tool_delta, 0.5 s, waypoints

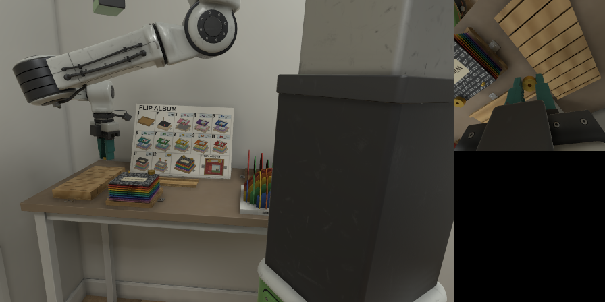R -417 281 954, 1 100 0, -87 1 49, 24. Base. Camera 372, 1 25 97, 100 -4 0

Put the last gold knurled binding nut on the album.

R501498498499500500494 B440480499
